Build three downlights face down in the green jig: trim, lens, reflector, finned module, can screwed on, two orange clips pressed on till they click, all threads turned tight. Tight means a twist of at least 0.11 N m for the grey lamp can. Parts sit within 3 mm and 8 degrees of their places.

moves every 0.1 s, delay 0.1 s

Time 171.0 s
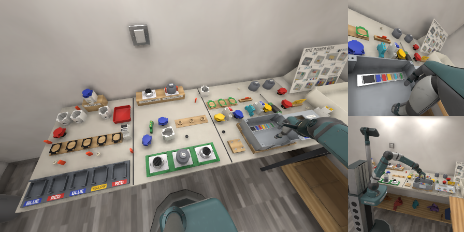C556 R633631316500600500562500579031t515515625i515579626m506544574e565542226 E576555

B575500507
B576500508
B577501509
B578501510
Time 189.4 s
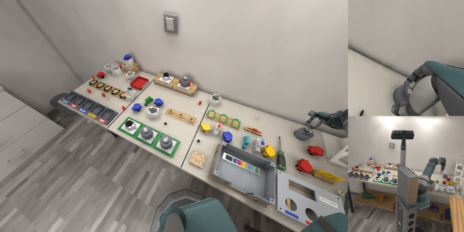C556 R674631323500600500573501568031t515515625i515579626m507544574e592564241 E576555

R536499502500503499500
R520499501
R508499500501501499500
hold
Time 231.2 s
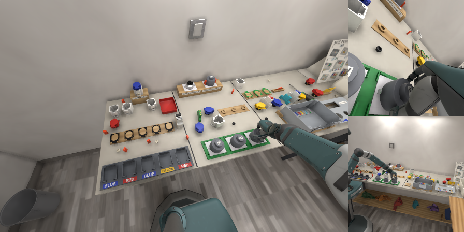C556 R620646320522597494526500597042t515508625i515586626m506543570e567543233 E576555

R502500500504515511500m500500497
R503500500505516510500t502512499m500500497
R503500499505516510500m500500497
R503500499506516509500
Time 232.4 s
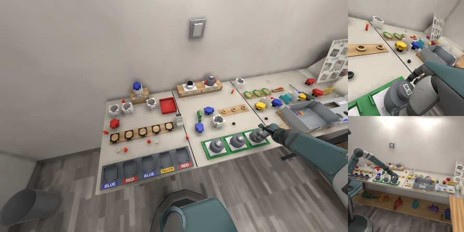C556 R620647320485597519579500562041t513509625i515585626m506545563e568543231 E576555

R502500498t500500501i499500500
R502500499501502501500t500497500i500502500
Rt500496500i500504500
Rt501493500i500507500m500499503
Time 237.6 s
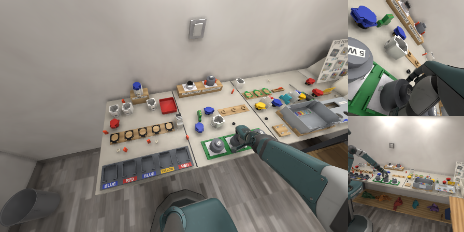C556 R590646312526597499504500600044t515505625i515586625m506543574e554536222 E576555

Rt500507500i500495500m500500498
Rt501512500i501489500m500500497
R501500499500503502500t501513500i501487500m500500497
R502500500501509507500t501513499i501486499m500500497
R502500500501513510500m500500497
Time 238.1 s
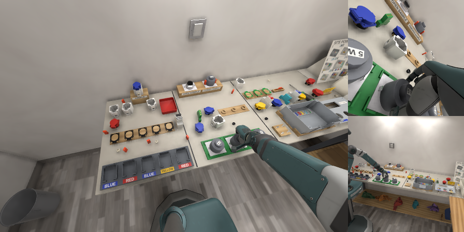C556 R590646312524597498507500600041t515508625i516585626m506543571e554536222 E576555

R503500500502515511500m500500497
R503500499502515510500m500500497
R503500499503515510500
R503500499503515510500m500500497
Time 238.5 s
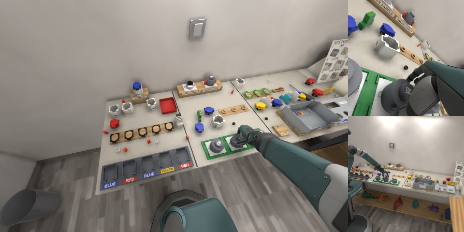C556 R590646312509600497528500596041t514508624i516585625m506543568e555536223 E576555

R502500498504515510500
R502500498504515510500m500500497
R503500498505515509500
R503501498506515509500t505512500m500501498
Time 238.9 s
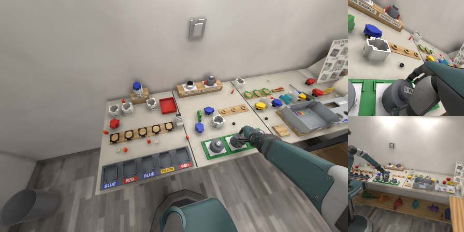C556 R590646312495600503547500588041t513508624i516585625m506544565e555536222 E576555

R503501497506516509500
R503501497506516509500
R502501497507515509500
R502501497508515508500
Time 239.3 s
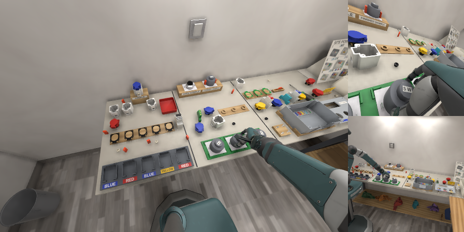C556 R590646312484598514565500576042t514508624i517585625m506544563e556536222 E576555

R503501496509515508500
R503501496507512507500t502506500i499493500
Rt500499500i499500500
Rt500497500i500502500
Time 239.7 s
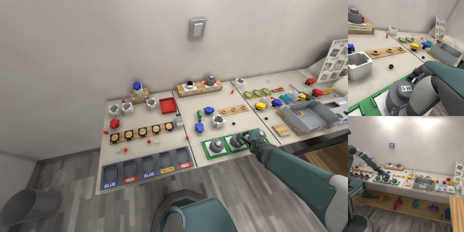C556 R590647312477593527577500564041t514509624i517585626m506544563e555536221 E576555

Rt500495500i500504500
Rt501491500i500508500m500499503
R501500499t501493500i499508500m500500506
Ri499504500m500499507
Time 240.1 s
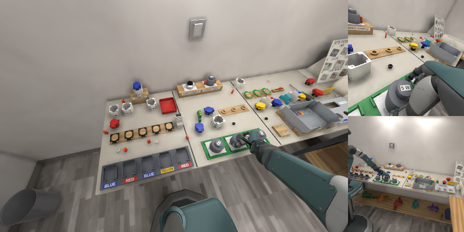C556 R590647312477593527577500563051t514502625i517592626m506544565e556536221 E576555

Rm500500506
Rm500500505
Rm500500504
hold
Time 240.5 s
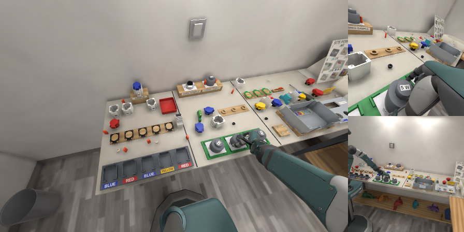C556 R590647311477593527577500563055t515499625i516594626m506544572e556536221 E576555

hold
hold
R500489500m500500502
R500477500500499500500
R499469501497495497500m500500501
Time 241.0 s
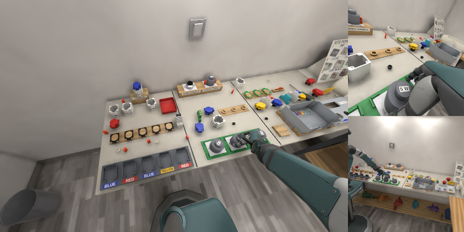C556 R590644311478593527577500563054t515499625i516594626m506543575e555535219 E576555

R497470501494491495500
R490477500493486493500m500500499
R483485498493484492500
R478492497493483492500
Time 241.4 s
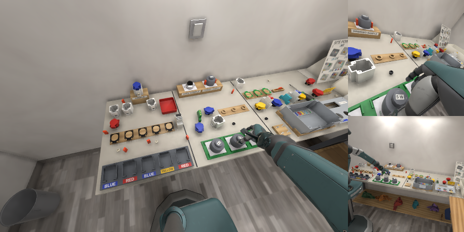C556 R588633311482597517567499574054t515499625i516594626m506543575e552533213 E576555

R476497497493482492500
R475499496494482492500
R474500496495482492500
R474500496496482492500
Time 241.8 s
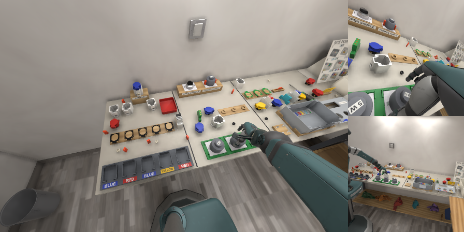C556 R579632309491599505547500588054t515499625i516594626m506543574e549532210 E576555

R474500496497482492500
R475500496497482492500
R475500496497482492500
R475500496498482492500
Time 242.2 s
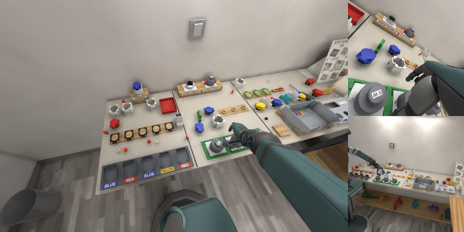C556 R570632307503600500523500597054t515499625i516594626m506543574e547532207 E576555

R475501495499482491500
R478507495500482491500
R482513496500483491500
R488522497500485491500
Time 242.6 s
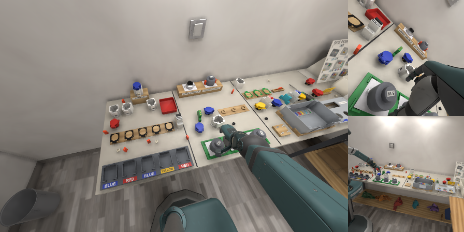C556 R562634305516599501497500600054t515499625i516594626m506543574e545531204 E576555

R494527499501488492500
R497528500501493495500
R499523500500497498500
R499513500
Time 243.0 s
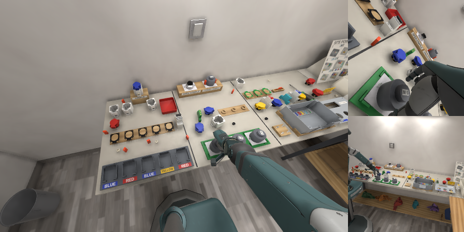C556 R560645304525597504482500598054t515499625i516594626m506543574e546532211 E576555

hold
hold
Rt500504500i499496500
hold
Rt500504500i499496500
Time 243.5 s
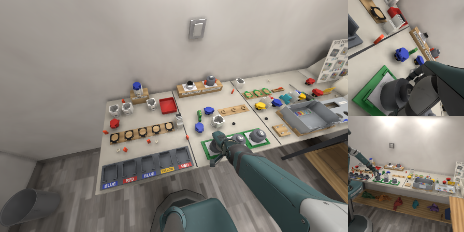C556 R560646304525597504482500598052t515501625i515592626m506543574e546533212 E576555

Rt500504500i500496500
Rt500504500i500496500
Rt500504500i500496500
Rt500504500i500496500
Rt500504500i500501500
Rt500499500i500501500
Rt501504500i501495500m500500499
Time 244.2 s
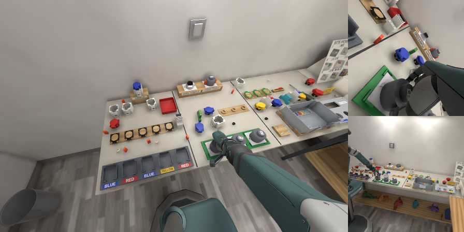C556 R560646304525597504483500598043t515508625i515587626m506543574e546533212 E576555

Rt501509500i501489500m500500497
Rt501513499i501486499
R501500500500501501500m500500497
R501500500500506505500t501514499i501487499m500500497
R502500500499512509500t500514499m500500497
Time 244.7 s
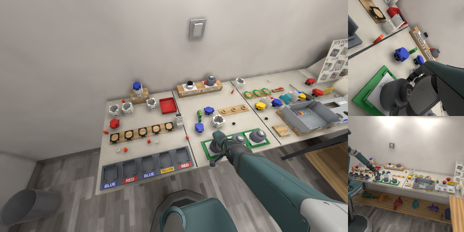C556 R560646304524597504484500599040t515509624i515585625m506543571e546533212 E576555

R503500501499516512500m500500497
R503500501500517512500m500500497
R503500500501517512500
R503500499501517512500t502513499m500500497
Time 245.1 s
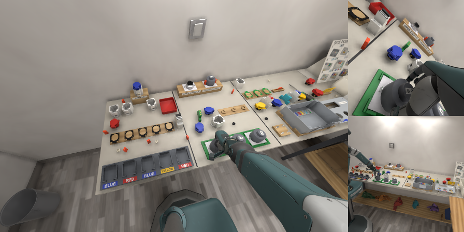C556 R560646305509600500506500600040t514509624i516585625m506543567e546533213 E576555

R503500499502517512500
R503500499503517511500
R503501499504517511500t504514499m500501498
R503501499504517511500
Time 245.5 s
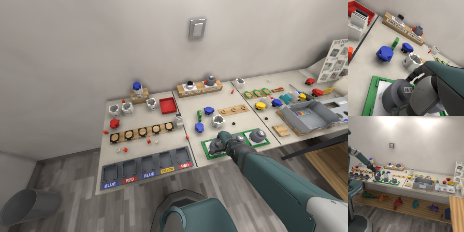C556 R560646304492600503529500596040t513509624i516585625m506543565e547533212 E576555

R503501498505517511500
R503501498505517511500t506514499i499487499m500501499
R503501498506517511500
R504501497507516511500t506510500i499490500
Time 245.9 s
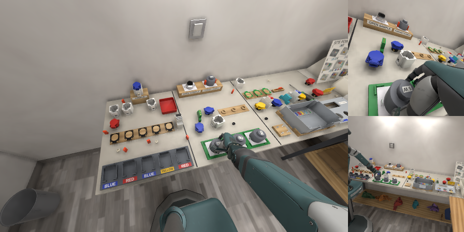C556 R560646304478597513551500586041t511509624i516585625m506545563e547533212 E576555

R504501497505511507500t503504500i500496500
Rt498499500i500501500m500499501
Rt498496500i500503500
Rt498495500i499504500
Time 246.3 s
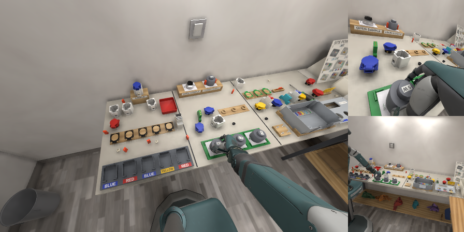C556 R560647304472594521561500580043t513508624i517587625m506545563e547533211 E576555

Rt501490500i499509500m500499505
Rt502493500i499506500m500500506
Rt503496500i499503500m500500506
Rm500500506
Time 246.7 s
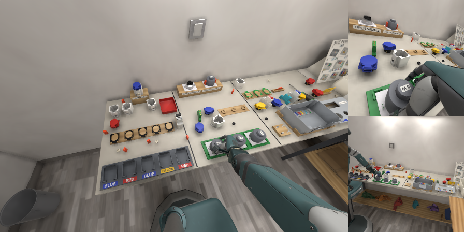C556 R560647304472594521561500579055t513499624i516595626m506544568e547533211 E576555

Rm500500505
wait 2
Rm500500502
R500498501t500507500i499495500
R500486500t500513500i499489500
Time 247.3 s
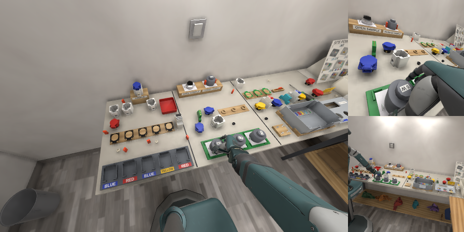C556 R560647304473594521561500579055t515499624i515594626m506543573e547533211 E576555

R499474500500499499500t500513500i500489500
R498467501498494496500t500512500i500490500
R495469503495489493500t500511500i500489500
R489477507494485491500t500510500i500489500
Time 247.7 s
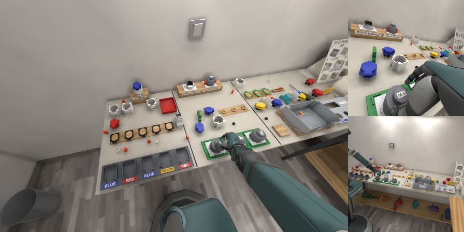C556 R560638304474595519558499581035t515513624i515583626m506543575e545531204 E576555

R482486508495483491500t500509500i500489500
R478493509496482491500t501501500i501496499m500500499
R476497510496482492500t500501500i500496500
R475499510497482492500i500496500
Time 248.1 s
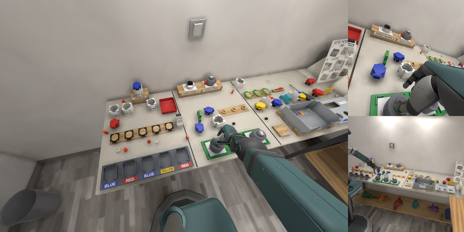C556 R555631306483598507538500592019t515523624i515571626m506543574e545531202 E576555

R474500509498481492500t500506499i500492499m500500499
R474500509498481491500t500502500i500498500m500500501
R474500509499482492500t500502500i500502500
R474500509500482492500
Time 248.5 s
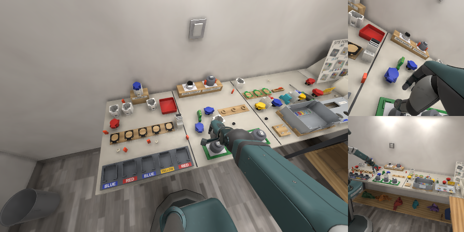C556 R545631310495600501512500599014t515525624i515565625m507543573e544532206 E576555

R474500508500482492500
R474500508501482491500
R474501508501482491500
R474502507502482491500
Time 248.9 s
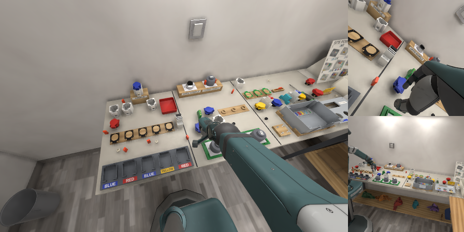C556 R536631313507600501487500599016t515525624i515569625m507543575e543532210 E576555

R474504507503482491500
R476508507503482491500
R478512506504483492500
R482517504503488494500
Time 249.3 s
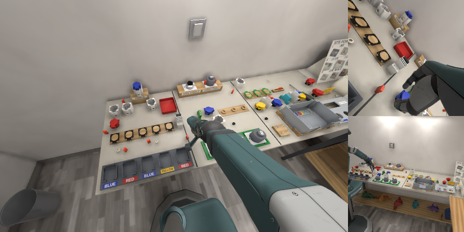C556 R527633317519598508461500592016t515525624i515569625m507543575e541533214 E576555

R488519502502493497500
R494514501501497499500
R498506500
hold
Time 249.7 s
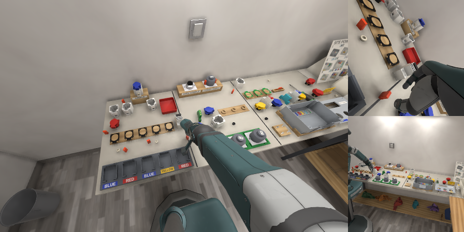C556 R522639318524596513450500587016t515525624i515569625m507543575e539534219 E576555

R500500499500500500500
hold
R499501499
R499503499
R499513499
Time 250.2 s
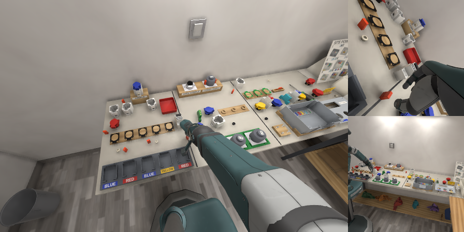C556 R522640318524596514450500587016t515525624i515569625m507543575e539534219 E576555

R500521499
R500523499
R500520500
R500515500
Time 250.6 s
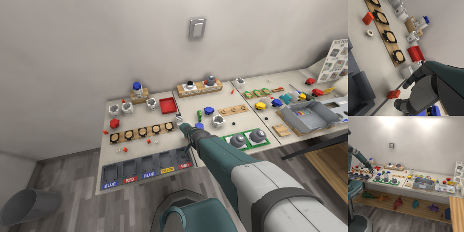C556 R522648318523596513450500587016t515525624i515569625m507543575e538536223 E576555

R500511500
hold
hold
hold
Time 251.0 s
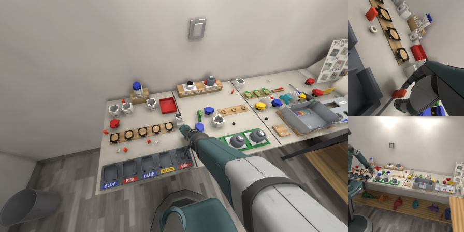C556 R522652318523596513450500587016t515525624i515569625m507543575e538537226 E576555

Rt500504500i500495500
hold
Rt500504500i500495500
Rt500504500i500495500
Ri500495500
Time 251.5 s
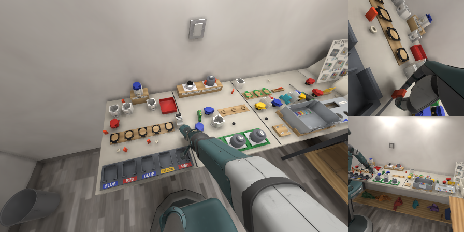C556 R522652318523596514450500587010t515529624i515564626m507543575e538537226 E576555

Rt500503500i501495500
Rt500499500i500498500
Rt500504499i501495498m500500498
Rt500505499m500500497
